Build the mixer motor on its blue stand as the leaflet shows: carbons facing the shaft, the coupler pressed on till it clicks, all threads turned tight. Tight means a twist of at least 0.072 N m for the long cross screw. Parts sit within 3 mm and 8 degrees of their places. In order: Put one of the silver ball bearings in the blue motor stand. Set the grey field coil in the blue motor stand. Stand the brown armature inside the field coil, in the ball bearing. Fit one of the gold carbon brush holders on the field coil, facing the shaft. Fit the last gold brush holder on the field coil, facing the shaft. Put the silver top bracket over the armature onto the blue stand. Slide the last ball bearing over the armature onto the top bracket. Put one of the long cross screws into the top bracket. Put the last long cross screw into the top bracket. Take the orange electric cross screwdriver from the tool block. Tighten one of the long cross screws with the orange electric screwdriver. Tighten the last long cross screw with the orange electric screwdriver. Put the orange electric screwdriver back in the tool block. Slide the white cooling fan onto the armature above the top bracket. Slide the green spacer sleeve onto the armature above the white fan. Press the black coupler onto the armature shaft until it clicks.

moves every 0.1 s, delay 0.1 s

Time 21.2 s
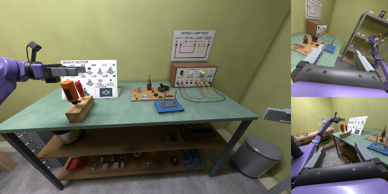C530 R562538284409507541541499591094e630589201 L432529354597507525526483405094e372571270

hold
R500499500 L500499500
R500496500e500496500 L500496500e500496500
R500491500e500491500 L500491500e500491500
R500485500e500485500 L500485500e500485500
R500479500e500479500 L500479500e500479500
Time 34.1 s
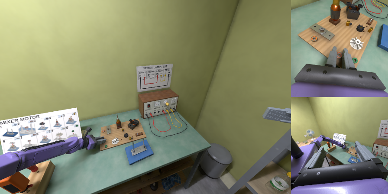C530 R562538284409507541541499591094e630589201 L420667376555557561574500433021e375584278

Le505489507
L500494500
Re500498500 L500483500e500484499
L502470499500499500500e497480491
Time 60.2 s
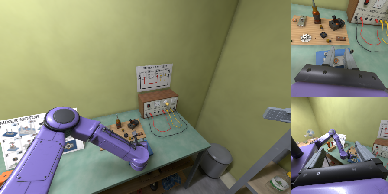C530 R562537284409507540541499591094e630588200 L486642359490557581599498513031e423561313

L493477526487510501500
L492496535483513501500
L491506538481514501516
L490511538481515501500
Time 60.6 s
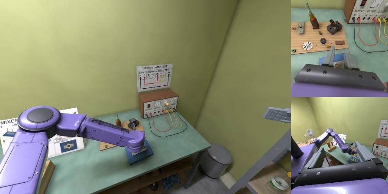C530 R562537284409507541541499591094e630588200 L484637368498570572600501501039e412561309

L489512539481515501522
L489512542483517500500
L488513548486519499513
L487512553493520497500
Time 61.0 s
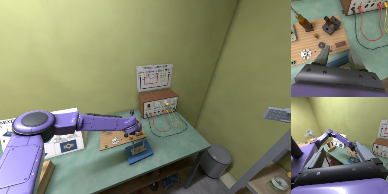C530 R562537284409507541541499591094e630588201 L480641381509582556599501483074e409565309

L486512557501521496519
L487510555509519494500
L488509551514518493500
L490507547517516492500
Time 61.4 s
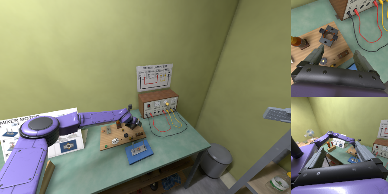C530 R562537284409507541541499591094e630588200 L476644398525579556593497462093e408573310

L490507545518515492500
L491506544518515492500
L491507542518514492500
L492511534515511493500
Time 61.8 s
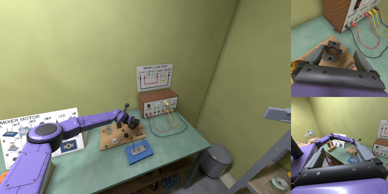C530 R562537284409507541541499591094e630588200 L474646412542565563584498447093e408583311

L494516523511507495500
L496515512
hold
hold
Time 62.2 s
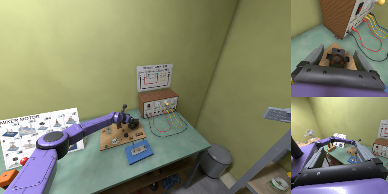C530 R562537284409507541541499591094e630588200 L472650418548558566581500441093e409592311

hold
hold
hold
L501509499
L501517498
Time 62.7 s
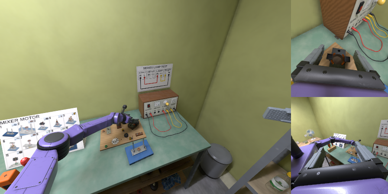C530 R562537284409507541541499591094e630588200 L472651418548557566581500441093e410592311

L501525498
L501527499
L500523500
L500518500
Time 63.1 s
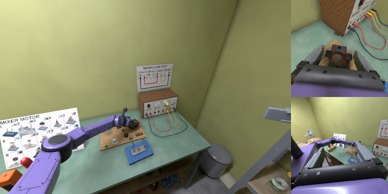C530 R562537284409507541541499591094e630588200 L472659418548557566581500441093e412597311

hold
L500506499
hold
L500501500500500501460
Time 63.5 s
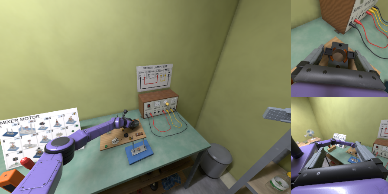C530 R562537284409507541541499591094e630588200 L472661418548557566581500441093e412599311

L500500500500500501460
L500500500500500500460
L500500500500500500490
L500500500500500500490
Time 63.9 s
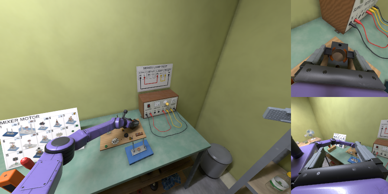C530 R562537284409507541541499591094e630588200 L472661418548557566581500441085e412599311

L500500500500500500490
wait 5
L500491500
L501482498500501500500
L503469491500503500500
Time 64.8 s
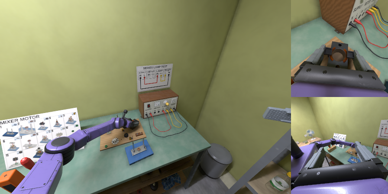C530 R562537284409507541541499591094e630588200 L472661418548558566581500441085e412598311

L505459482501506500500
L507449472501509500500
L509444466501512500500
L511441461500513499500
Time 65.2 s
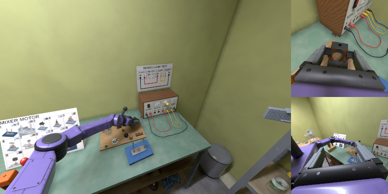C530 R562537284409507540541499591094e630588200 L474649412552558563577500436085e404589308

L512443458500514499500
L514449452500514499500
L515457445501515499500
L517470438501515500500
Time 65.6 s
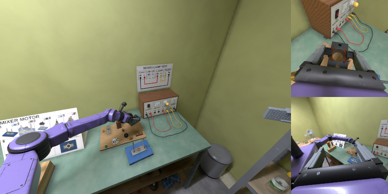C530 R562537284409507540541499591094e630588200 L478632399561558555567500426085e394582302

L518481434501515500500
L519490431500514500500
L519495430500514499500
L518497431500514499500
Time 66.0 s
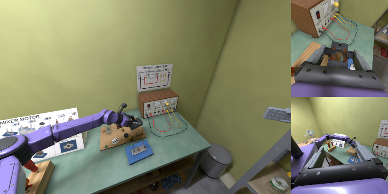C530 R562537284409507540540499591094e630588200 L483627378568558545555500416085e386581294

L517500434500513499500
L513505448500510500500
L509510465500507500500
L505509481
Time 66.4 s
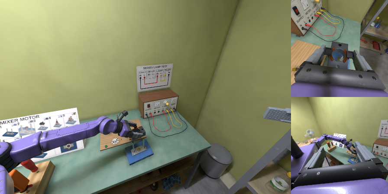C530 R562537284409507540541499591094e630588200 L488627359573558536544500410085e382581289

hold
L501502497
hold
hold
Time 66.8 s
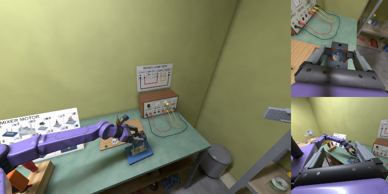C530 R562537284409507541541499591094e630588200 L489630356574558534541500409085e381582289

hold
L500499499
L500502499
L500504499
L499505499500500499500
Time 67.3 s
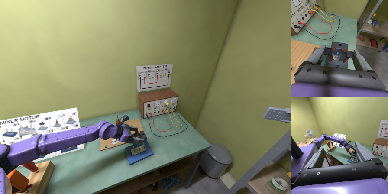C530 R562537284409507541541499591094e630588200 L489631356574558534541500409085e382582289

L499505499
L499506499
L500506499
L500506499
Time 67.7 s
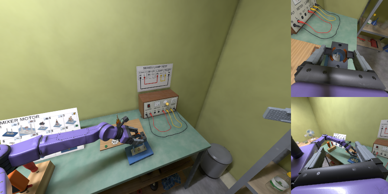C530 R562537284409507541541499591094e630588200 L489633356575557534541500409085e382583289

L500504499
hold
hold
hold
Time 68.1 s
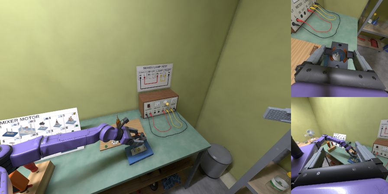C530 R562537284409507541541499591094e630588200 L489634356575557534541500409085e382583289

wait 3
L500498499
hold
hold
L500506499
L500514499
L500522499
L500526499
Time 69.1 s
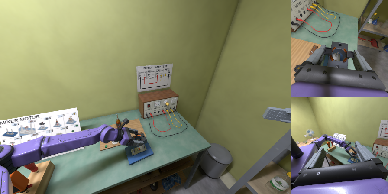C530 R562537284409507541541499591094e630588200 L489638356575557534541500409085e382584290

L500527499
L500526499
L500522499
L499517499
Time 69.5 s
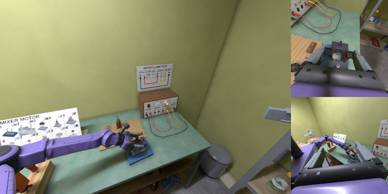C530 R562537284409507541541499591094e630588200 L489647356575557534541500409085e384586292

L499513499501500500500
L499510499
L500506499
hold
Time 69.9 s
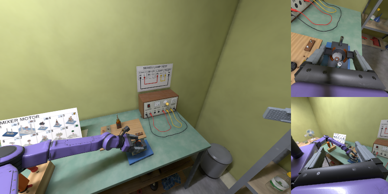C530 R562537284409507541541499591094e630588200 L489651356575557534541500409085e384587292

hold
hold
L500501499500500500510
hold
hold
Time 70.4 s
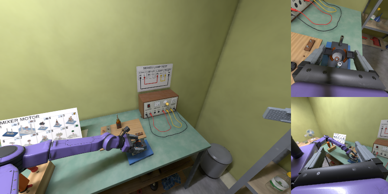C530 R562537284409507541541499591094e630588200 L489651356575557534541501409094e384587293

hold
L500500500
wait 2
L500489500
L499478501
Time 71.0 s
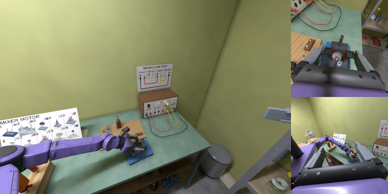C530 R562537284409507541541499591094e630588200 L489651356575557534541500409094e384587293

L494468507500498500500
L487466515500495500500
L477469528500490500500
L467475541500486500496
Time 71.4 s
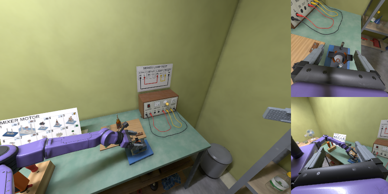C530 R562537284409507541541499591094e630588201 L486641360573557538545500411094e382584290

L459480550500484500500
L455482554500482500492
L454483555500482500500
L453483556500481500491
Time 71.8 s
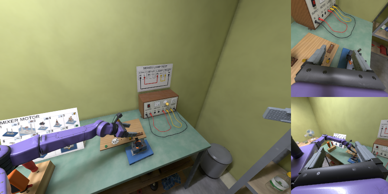C530 R562537284409507541541499591094e630588200 L472634376565557550561500421082e381582289

L454483556500482500500
L453482556500481500491
L453483555500482500500
L453483555500481500490
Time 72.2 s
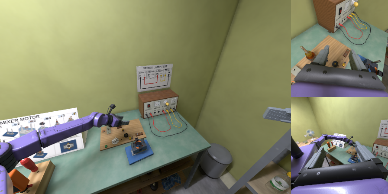C530 R562537284409507541541499591094e630588200 L458629394554557562576500435064e383581291

L453483554500481500500
L456485551500482500480
L465494540501486501500
L476503528501490501500
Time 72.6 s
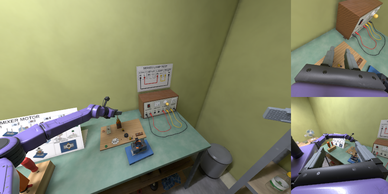C530 R562537284409507541541499591094e630588200 L444624410541557571587499450034e387579295

L487507515
hold
L498503502500499500500
hold
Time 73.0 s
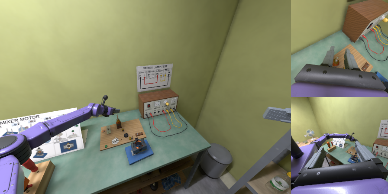C530 R562537284409507541541499591094e630588200 L440626414538557573589500454034e388579297

hold
L500500500
hold
L500501500
L500510500
L500520500
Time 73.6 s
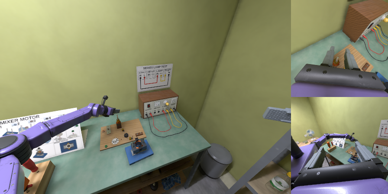C530 R562537284409507541541499591094e630588200 L440627414538557573589500454034e389580297

L500529500e502512503
L500531500e503513502
L500529500e504513504
L500522500
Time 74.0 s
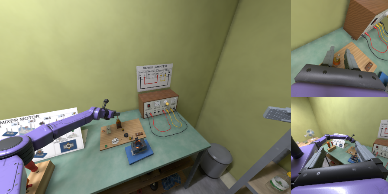C530 R562537284409507541541499591094e630588200 L440636414538557573589500454034e389583298

L500514499
hold
hold
L500501500500500500466
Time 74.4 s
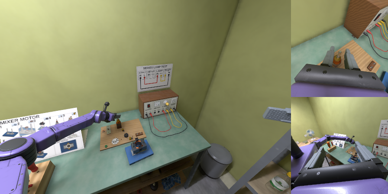C530 R562537284409507541541499591094e630588200 L440640414538557573589500454034e390585299

hold
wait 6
L500500501
hold
hold
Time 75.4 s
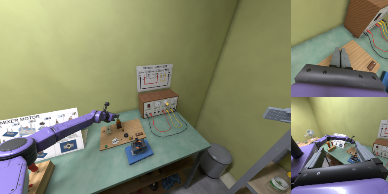C530 R562537284409507541541499591094e630588200 L440640414538557573589500454007e390585299

hold
L500491500
L501482499
L505473494
L511469486500501500500
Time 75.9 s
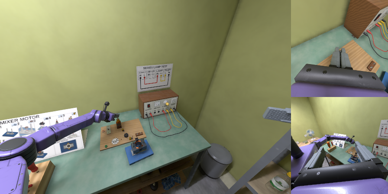C530 R562537284409507541541499591094e630588200 L440637413537558573589500454007e389583298

L522469473500502500500
L532471462501503500500
L540474453501504500500
L543475449501504499500
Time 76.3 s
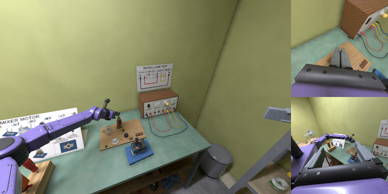C530 R562537284409507540541499591094e630588200 L447628405538558572588500453007e385579293

L545475447500504499500
L546474446500504499500
L546474446500504500500
L545474446500504500500
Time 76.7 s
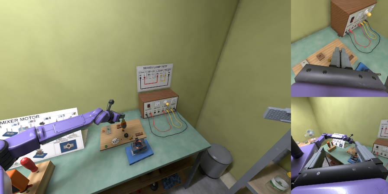C530 R562537284409507540540499591094e630588200 L461621389542558570586500449007e382577289

L545474446500505500500
L545475447500505499500
L545476446500504499500e504496504
L544480448501504499500
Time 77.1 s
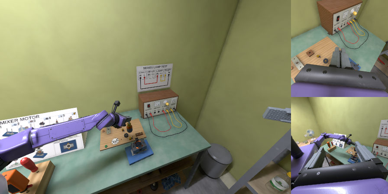C530 R562537284409507540541499591094e630588200 L475613372545558568584500445007e381575288

L537498456
L528518467501503500500
L517531480500502500500
L508533490
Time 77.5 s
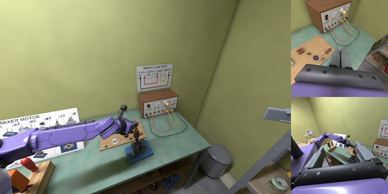C530 R562538284409507541541499591094e630588200 L487613359547557568582500443007e383576291

L503524495
hold
L500504498
hold
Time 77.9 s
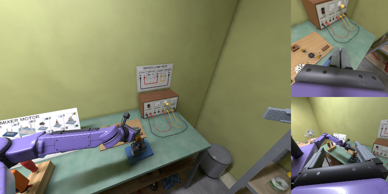C530 R562538284409507541541499591094e630588200 L488621357547557567581500442007e384577292

hold
hold
L499500500
L499502500
L499504499
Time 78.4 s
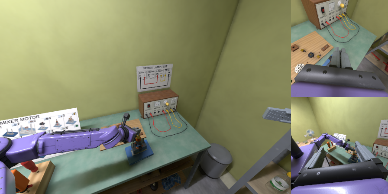C530 R562538284409507541541499591094e630588200 L488621357547557567581500442007e384577292

L499506499
L499507499
L500507499
L500507499
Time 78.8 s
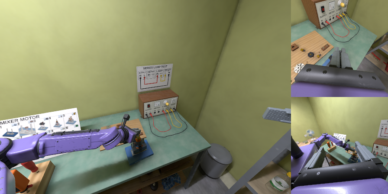C530 R562538284409507541541499591094e630588200 L488623357547557567581500442007e384578292

L500506499
L500506500
L500506500
L500507500
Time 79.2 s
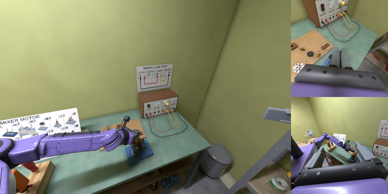C530 R562538284409507541541499591094e630588200 L488625357547557567581500442007e384579292

L500507499
L500507499
L500506499
L500506499
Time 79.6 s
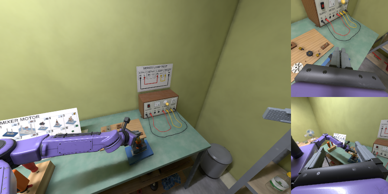C530 R562538284409507541541499591094e630588200 L488628357547557567581500442007e384580293

L500507499
L500507499
L500507499
L500507499
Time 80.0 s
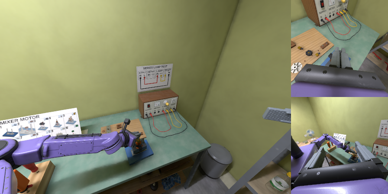C530 R562538284409507541541499591094e630588200 L488630357547557567581500442007e385581293

L500506500
L500506500
L499507499
L499507499
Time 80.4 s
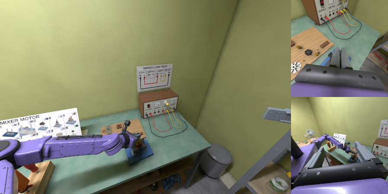C530 R562538284409507541541499591094e630588200 L488633357547557567581500442007e385581293

L499507499
L500506500
L500507500
L500505500
